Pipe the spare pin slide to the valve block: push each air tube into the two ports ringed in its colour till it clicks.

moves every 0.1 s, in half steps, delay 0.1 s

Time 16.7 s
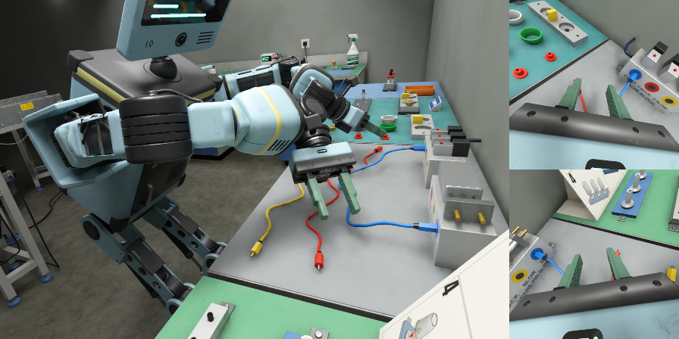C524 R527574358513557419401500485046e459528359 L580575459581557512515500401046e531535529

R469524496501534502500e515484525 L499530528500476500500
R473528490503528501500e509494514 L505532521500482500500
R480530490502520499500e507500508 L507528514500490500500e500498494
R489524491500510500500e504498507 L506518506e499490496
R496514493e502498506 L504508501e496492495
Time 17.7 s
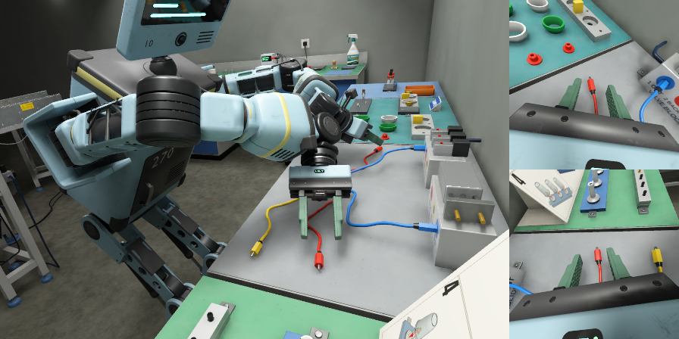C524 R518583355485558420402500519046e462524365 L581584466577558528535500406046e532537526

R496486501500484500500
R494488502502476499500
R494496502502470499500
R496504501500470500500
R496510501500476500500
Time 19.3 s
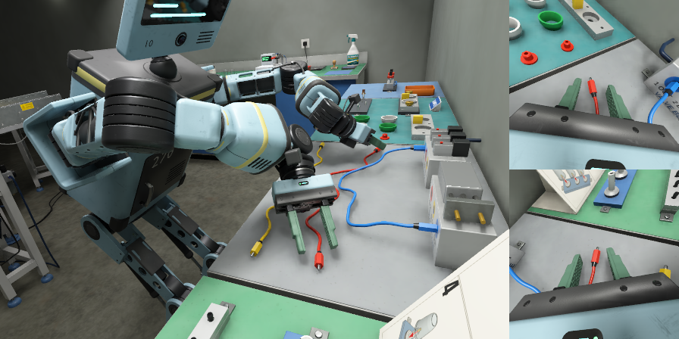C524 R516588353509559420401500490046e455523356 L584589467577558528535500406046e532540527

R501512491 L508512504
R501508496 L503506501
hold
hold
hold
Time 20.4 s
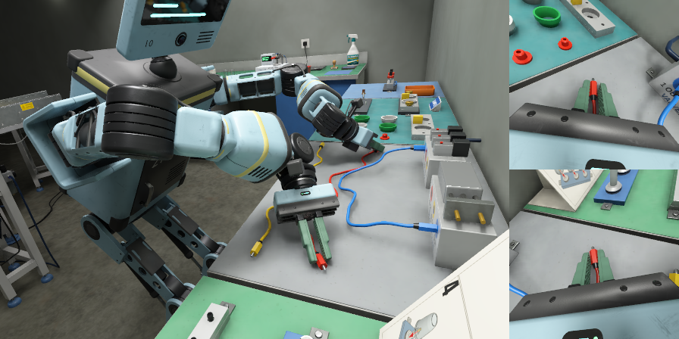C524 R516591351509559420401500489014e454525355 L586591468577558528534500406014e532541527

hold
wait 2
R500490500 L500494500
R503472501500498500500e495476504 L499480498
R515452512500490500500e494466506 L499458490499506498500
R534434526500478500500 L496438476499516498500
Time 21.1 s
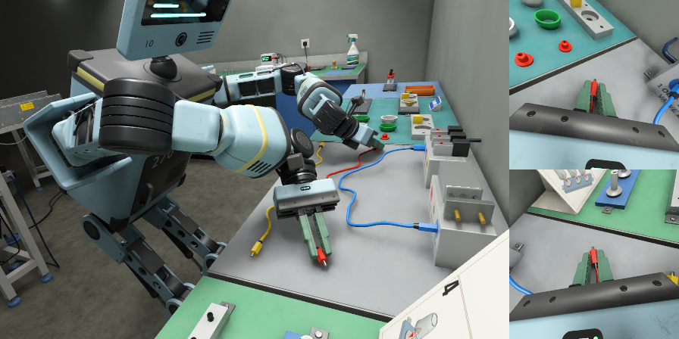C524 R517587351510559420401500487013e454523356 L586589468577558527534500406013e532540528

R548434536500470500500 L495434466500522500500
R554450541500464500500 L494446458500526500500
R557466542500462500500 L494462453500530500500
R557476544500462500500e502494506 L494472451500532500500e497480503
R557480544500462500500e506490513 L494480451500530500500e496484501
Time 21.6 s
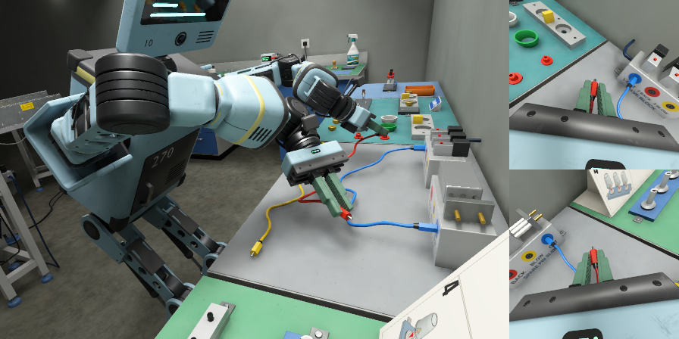C524 R529574360531559425408500462013e453516358 L584575458581557511514500401013e531533529

R557486544500462500500e506490513 L492484452500530500500e496490501
R559490543500462500500e506492511 L494490451500530500500
R559496543502462499500 L496492451500530500500
R559498543502464499500 L498498450500530500500
R561502542500464500500 L497502448500530500500
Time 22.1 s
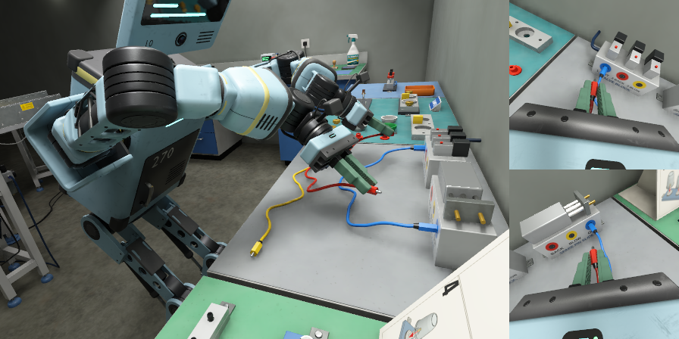C524 R546570373557559443429500429013e455514361 L583571444581557486483500401013e531530528

R567508540500462500500 L503510446500530500500
R572518539500462500500 L512520443500530500500
R569528527502468499500e522526514 L520530449500526500500
R560536513502478499500 L526536464497516499500
R542534500500488500500 L521534480
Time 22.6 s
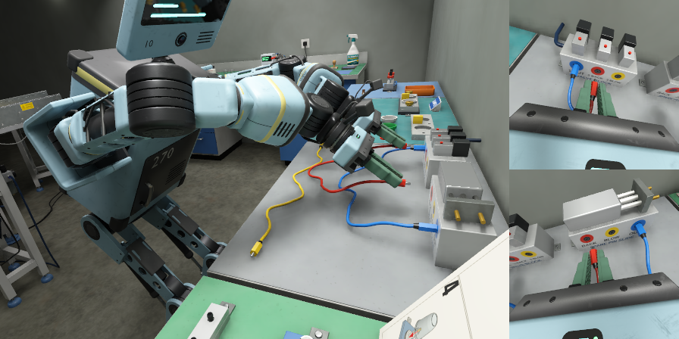C524 R564575383572559463455500411013e461520365 L586577430574558466459500409013e531534525

R524528496 L513522489500502500500
R509514495 L507510496
hold
R500502500
hold
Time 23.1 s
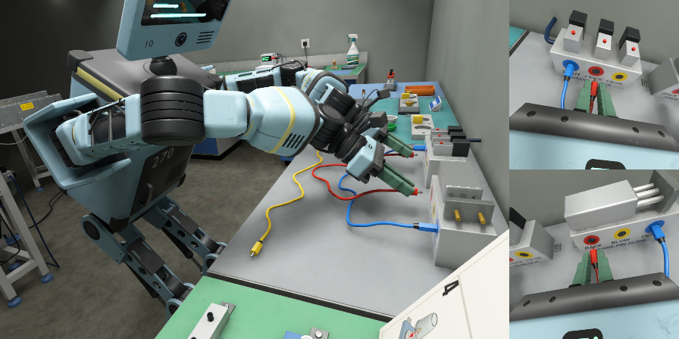C524 R569579382573559466458500409013e464525367 L589581428574557465457500410013e532538522

hold
R506500498501502497500 L505500496499498498500e499496492
R509500497 L513500494e499498490
R511500496 L516500492e499500485
R513498495 L517500494500498500500e498498488
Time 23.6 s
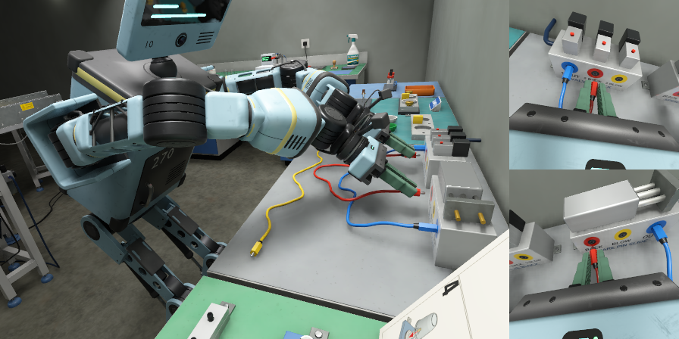C524 R570580382573558465457501410013e464526367 L590581427575557465458500409013e531538521

R513500494500502500500 L513502495
R513500494 L513500494
R514500493 L514500493
R516500492 L516500492
R521502488 L521502488499500498500
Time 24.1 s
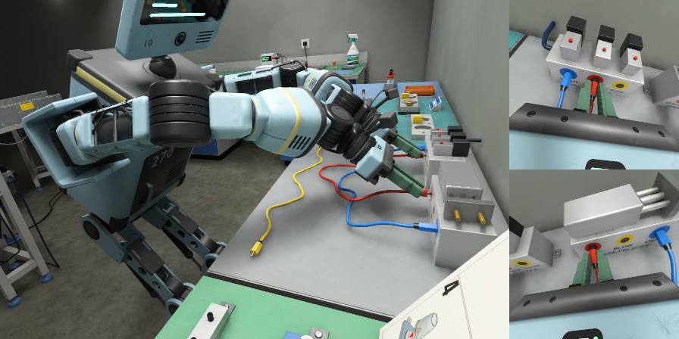C524 R573580380573559465456501410013e466527369 L593581426575557466459500409013e531538518

R527504486 L525504487
R529504486 L527504486
R531504485 L529504486
R533504484 L527504486
R531502485 L527502486
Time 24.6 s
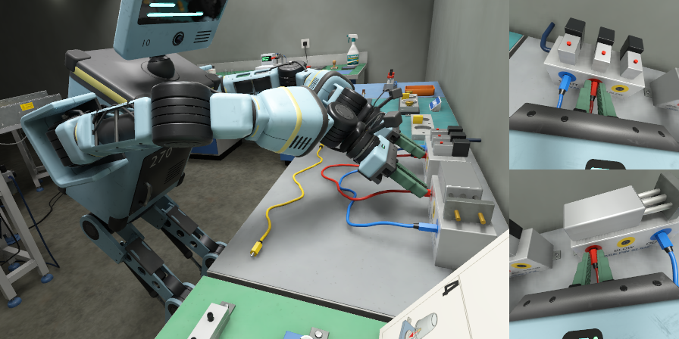C524 R574579380572560465456500410013e467528371 L595581425575558467459500409013e531538515

hold
R529500486498498494500 L529500486
hold
L531500485
R531502485 L531502485
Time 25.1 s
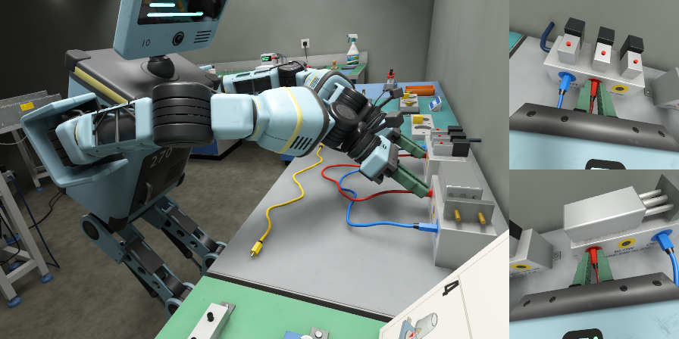C524 R574580380572560465456500410013e467528371 L595581425574559467459501409013e531538515

R529502486 L529502486
R518502490 L520502491
R509500495 L509502497
R502500499 L502500499
R498500501 L498500501
R496498501 L498500501
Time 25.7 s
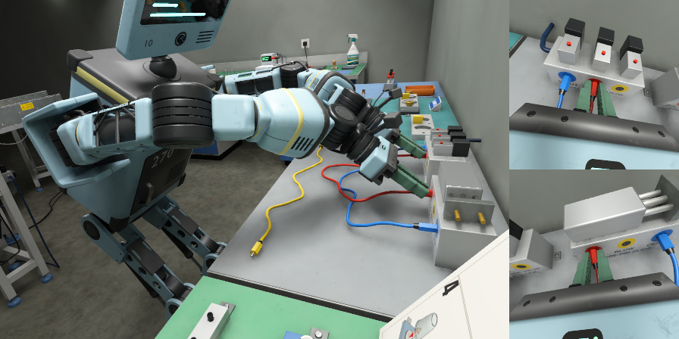C524 R574580380573559465456500410013e466528369 L595581425575557466458500409013e531538517

L498500501
hold
hold
R496498501500500500533 L496500501500500500533
hold
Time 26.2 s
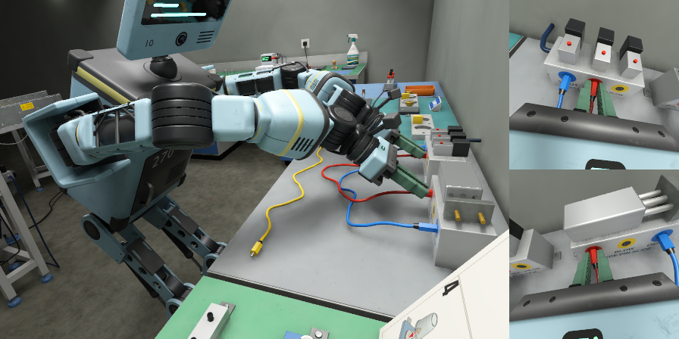C524 R574580380574558465457501410013e466528369 L595581425575556466458500409015e531539517

hold
hold
hold
hold
R496496501 L496496501
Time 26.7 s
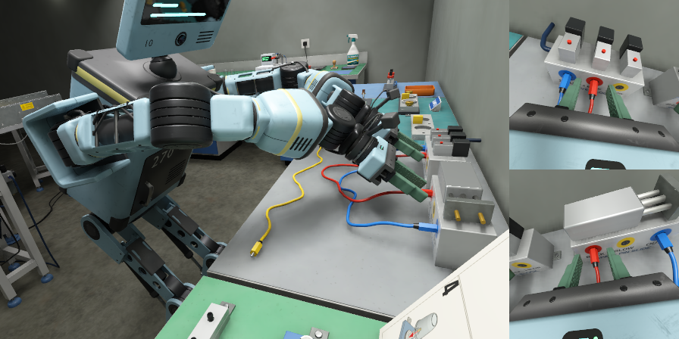C524 R574579380574558465456501410046e466527369 L594581425575556466458500409046e531539518

R489490506e496484499 L489488506
R474478509500502500500 L477478514500498500500e500480519
R455468511500506500500 L462468526500494500500
R435466508500516500500 L449464537500484500500
R418476503501526502500 L440478552499474503500
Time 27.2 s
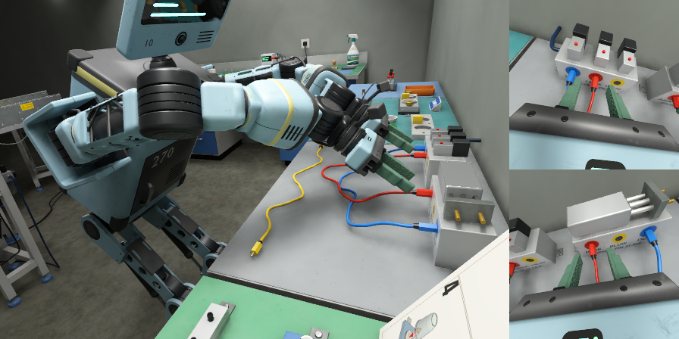C524 R568575382573558464455501411046e463522367 L589576428576556467460500408046e531535521

R412482496501534502500e486482490 L441484561499466503500e498478518
R413492492501536502500e484472495 L446494563501464504500
R415498487500536500500e487472500 L448498558501464504500
R417500486500538500500e489480499 L452502557499462503500
R418504488501538502500e493490498 L453504559499462503500
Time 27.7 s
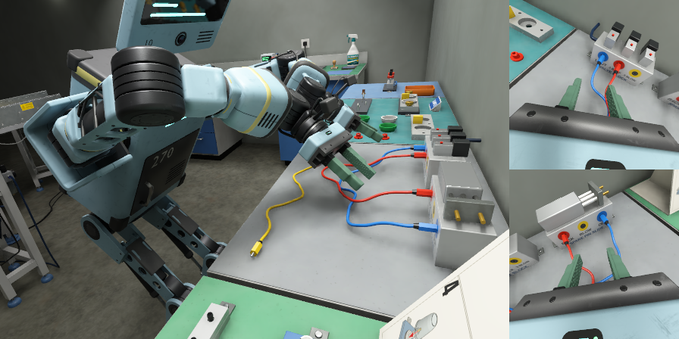C524 R543571380558559443429501430046e458514364 L572572445581558492491499400046e531530526

R419502486501538502500e493490498 L454504558501462502500
R421504485503538501500e492492496 L454504556501462502500e499490490
R421508485503538501500e495496498 L453508554501462504500e494474489
R421508487501538502500 L454508556499462504500e491464486
R421508487501538502500 L454510556499462503500e490460489
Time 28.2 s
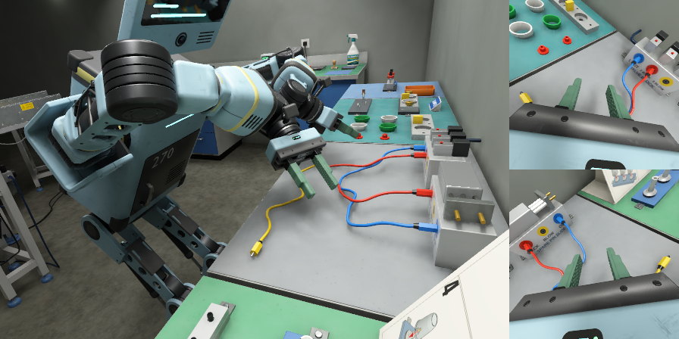C524 R522572377535560428409502458046e455512363 L560574460578559520526499403046e530527525

R421510487501538502500 L454512558501464502500e489458491
R421514485501538502500 L454514558501464504500e489464493
R420518483501536502500e490490495 L456516557499464504500e489466491
R421522481503536501500e487488494 L457520559499462503500e487466492
R430524480501534502500 L465526557499466503500e489474493
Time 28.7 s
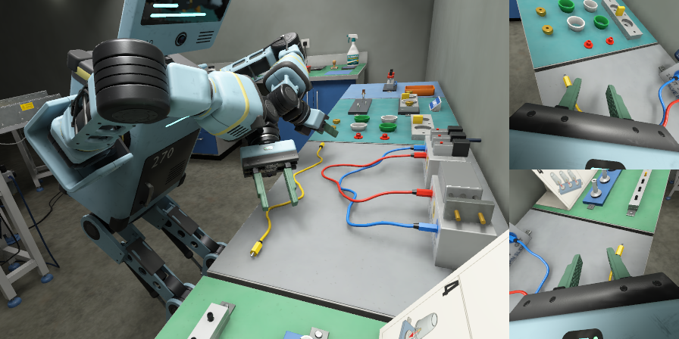C524 R500576372508561421400501490046e453512360 L548577476566561544556499417046e527517523

R442530480501528502500 L474530547501472504500e492482496
R462530481500518500500 L486528534501480502500e495488498
R480524486500508500500 L496522520
R491512492500504500500 L501514510
R497504499
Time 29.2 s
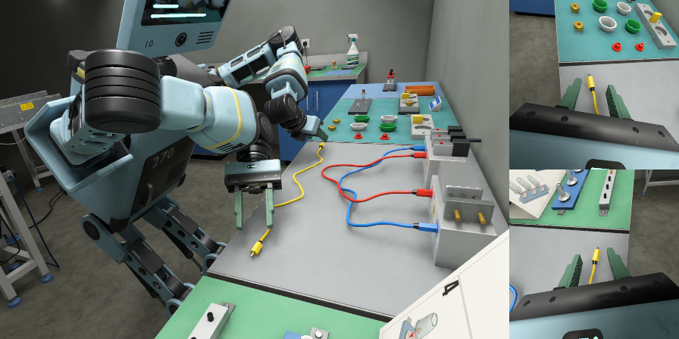C524 R489583368494561421400501508046e451514357 L543584486557561555570499429046e525513522

hold
hold
R503516490501500502500 L510512509
R505532484 L517526519501500502500
R504534482 L518530521
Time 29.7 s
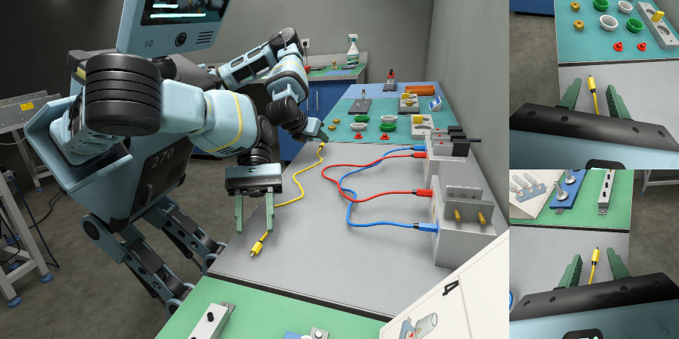C524 R489585366493562422400500509046e451515356 L544586487556561555570500429046e526514523

R500528483 L516526516
R498520488 L510518509
R499512492 L506512506
R501506496 L503508503
hold
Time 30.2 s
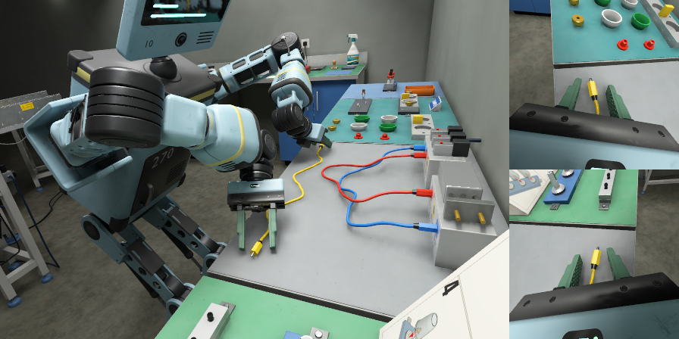C524 R490591363493561421400500509046e451519354 L547591491556561556570500429046e527518526

hold
hold
R500500500503500501460 L500500500500500500460
R500500500503500501460 L500500500500500500460
R499500498500500500463 L500500500500500500462
hold
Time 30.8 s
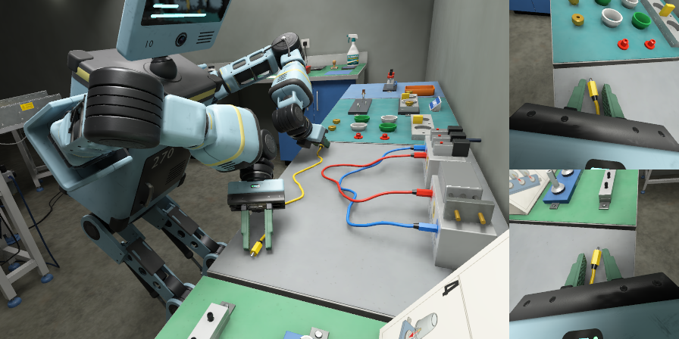C524 R490591363493562422400500509023e451519354 L547591491556562556570500429023e528518526

R500500500 L500500500
hold
hold
hold
R503490501 L501490497
R504474501500498500500 L502472495498502501500
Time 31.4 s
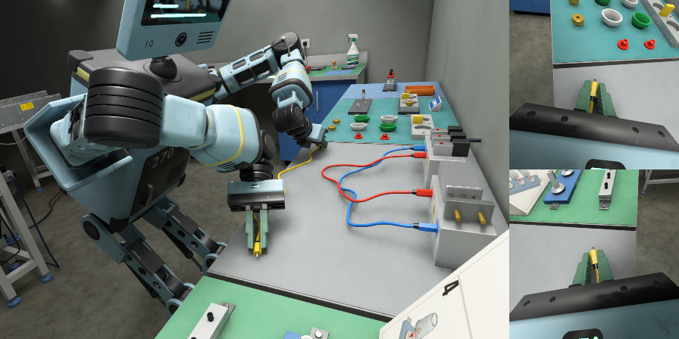C524 R489591363493562422400500509013e451519354 L547591491556562556570500429013e528518526

R520452502500490500500 L509454478498512501500
R544436504500476500500e489460510 L519440451500526500500
R565438505500466500500e490456514 L529440431502534499500
R572454507500462500500 L532454426499538498500
R573468509500460500500 L533468423499540498500
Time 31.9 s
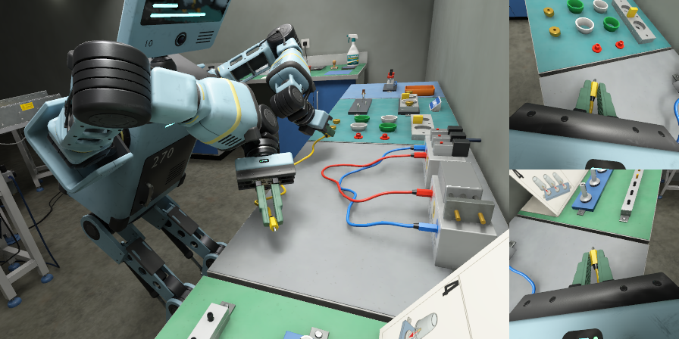C524 R500577364508562422401500490013e448512356 L552578479565562543555500417013e525511525

R573476509500460500500 L533476423499540498500e492486482
R573480509500460500500 L532480421500540500500
R573484511501460497500e499512492 L532484421500540500500e505512490
R573490511501460497500e499522485 L532490421499540498500e511524494
R575494508500462500500 L533494423499538498500
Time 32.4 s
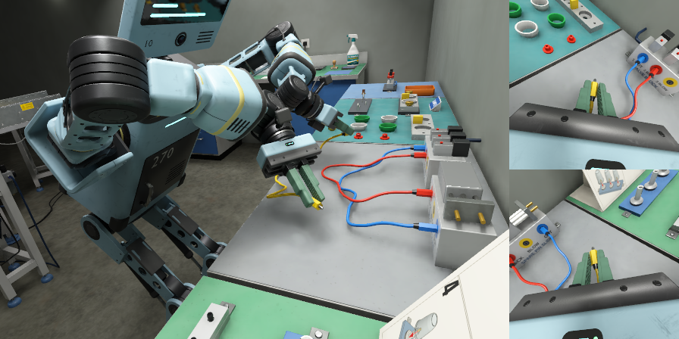C524 R520571367536562430411500454013e448510356 L561573458577562517521500402013e524509521

R575496508500462500500 L532494421500538500500
R573496511502460499500 L531496419498540501500
R575502510502460499500 L534500421498540501500
R577504509502460499500 L536504420499540498500
R583512507500460500500e511516502 L539510417499540498500
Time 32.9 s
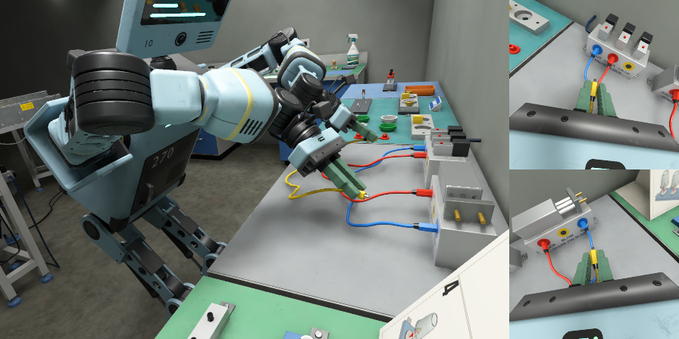C524 R540570369558562447433500426013e449514355 L570572437578562488485500401013e525514518

R587520506500460500500 L544518413500538500500
R581528502502466499500 L546528425500532500500e503530465
R568538496502478499500 L542538443498522501500
R546536493502488499500 L531536466498512501500
R525528493 L520526485
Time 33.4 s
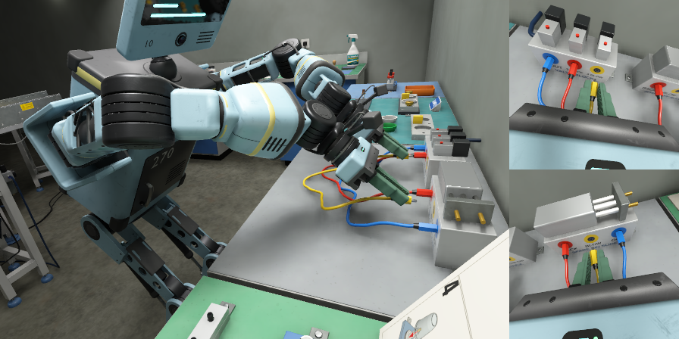C524 R561577369571562466457500410013e454522356 L582578418572562467458500409013e527522509

R509516497 L511516494
R502508499
L501502502500500500500
R500500500500500500500
hold
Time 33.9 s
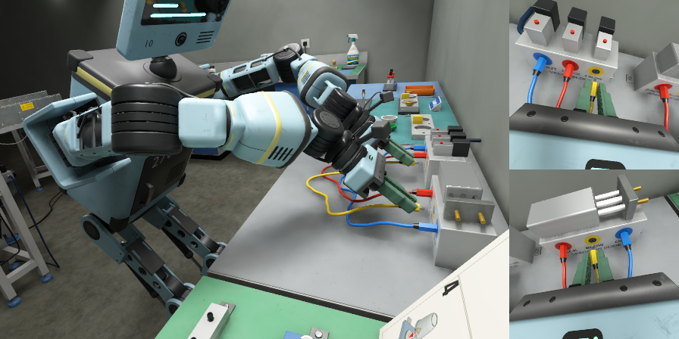C524 R563580369571562467458500409013e456525357 L584581416571561466457500410013e527525507

hold
R503500497 L505502496
R508500493499502498500 L511502494
R510500492 L513502494499500498500
R511500494 L514500493
R511498494 L513500494
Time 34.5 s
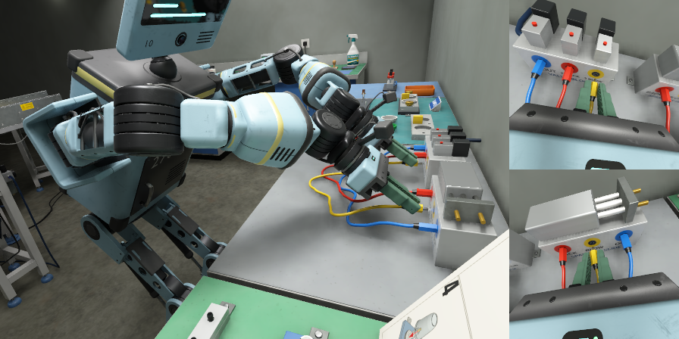C524 R564580368572561466457500410013e457525358 L586581416572561466457500409013e527526506

R513500494 L513500494
R514500493 L513500494
R516502492498502501500 L516500492
R521502488 L521502488
R525504487499500498500e511500513 L525504487499500498500
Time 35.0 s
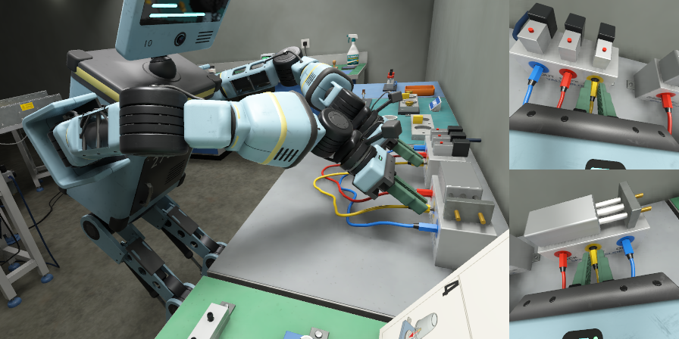C524 R567580367571562466457500410013e459527360 L588581414571561466458500409013e527528504

R529506486e510504511 L529506486
R531506485 L531506485
R530504483 L531504485
R530504483 L531504485
R527502486 L529502486
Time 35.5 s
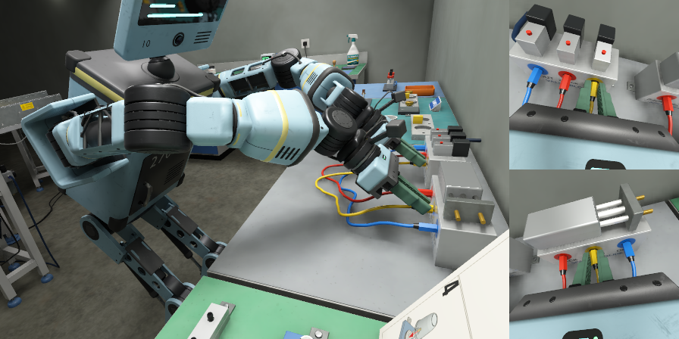C524 R568580366570562466456500410013e460527361 L589581414571562467458500409013e526529502

hold
R529500486 L529502486
hold
R529502486
R527502486 L527504486
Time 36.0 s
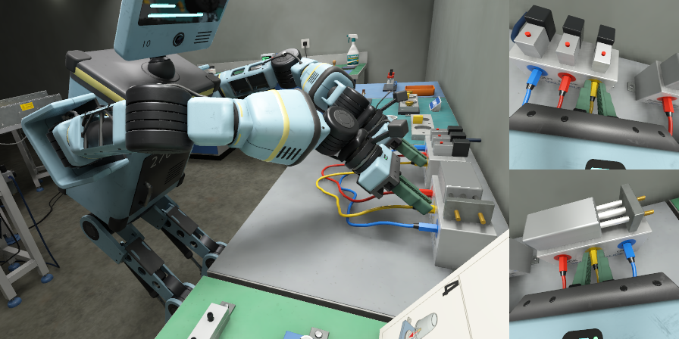C524 R568580366570563466456499410013e460527362 L590581414571563468458501409013e526529502

R518502490 L518504492
R507502496 L507502496
R501500497 L502502499
R496500501 L496502501
hold
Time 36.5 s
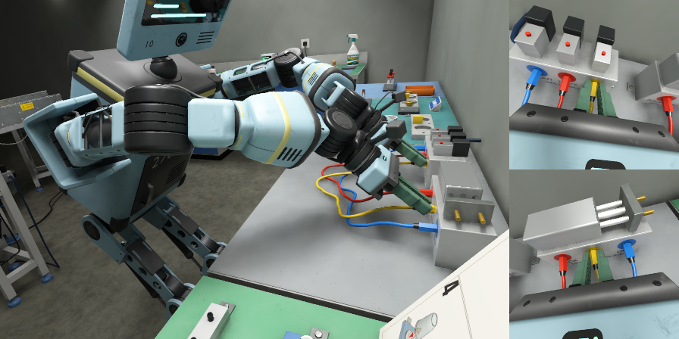C524 R568580366571561466457500410013e459526360 L590581414571561467458500409013e527528503

hold
hold
R496500501500500500533 L496500501500498500533
Le497490497
L498500501500500500500
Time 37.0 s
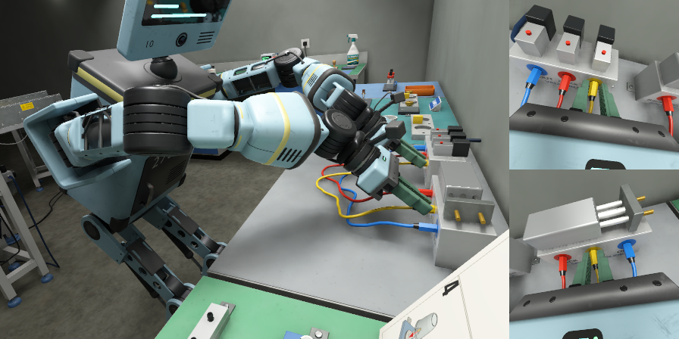C524 R568580366572561466457500410020e459526360 L589582414572561467458500409028e527528504

L500498500
hold
hold
R496494501 L496496501
R489488504 L491488505
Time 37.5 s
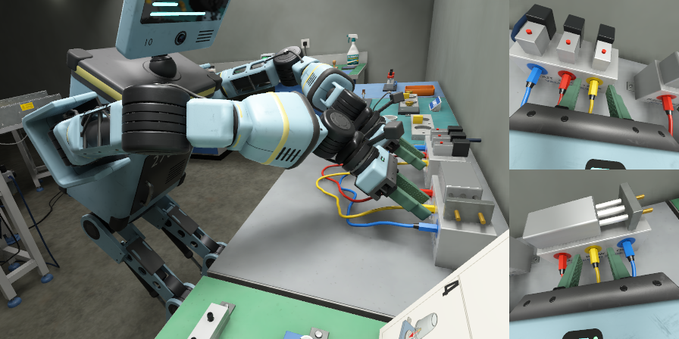C524 R568580366571561466457500410046e459526360 L589581414572561466458500409046e527527504

R479476507 L481476513
R466464512 L469464521
R452450514 L459450527
R441440514 L451440536
R436434516e451450481 L447434542
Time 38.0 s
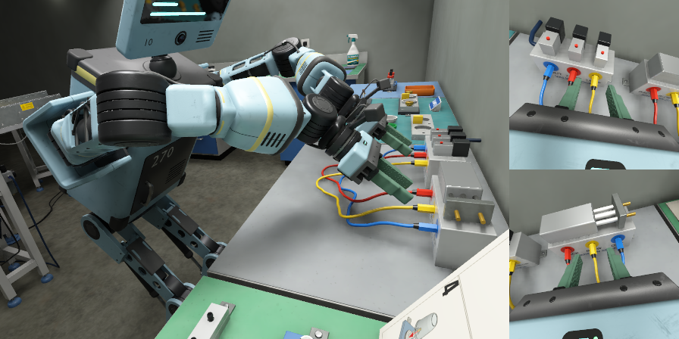C524 R559570369572561466457500410046e453520356 L581572419572560466458500409046e527521510

R433434515 L447434544e488448551
R439442513 L454442537e485452543
R455454509e468490479 L464454529e486464534
R472474505e483512482 L477474519
R490490501e495510491
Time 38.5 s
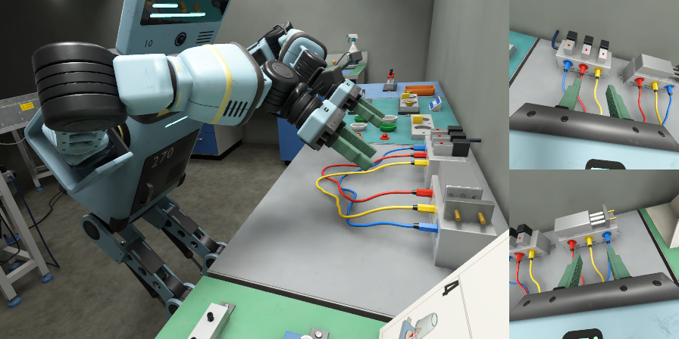C524 R543555372572561466457500410046e441511350 L569557429572560466458500409046e524509522

hold
hold
L500500500
hold
hold
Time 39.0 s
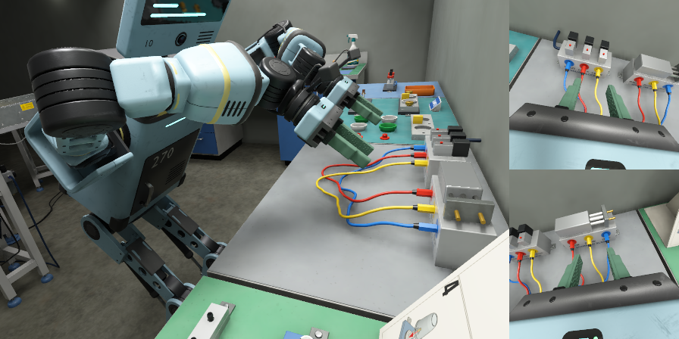C524 R543555372572561466457500410046e440512349 L569556429572561467458500409046e523508523

hold
hold
hold
hold
hold
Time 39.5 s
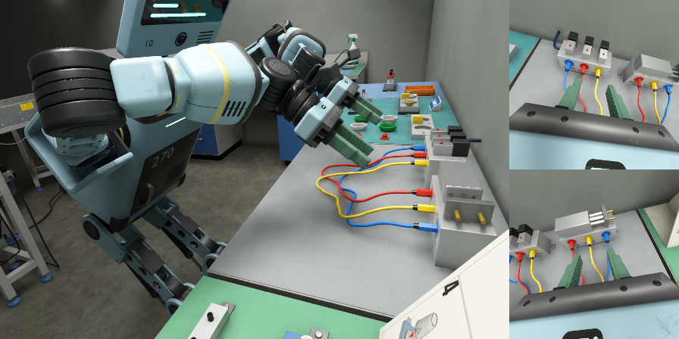C524 R543555372572561466457500410046e440512349 L569556429572561467458500409046e523508523

done
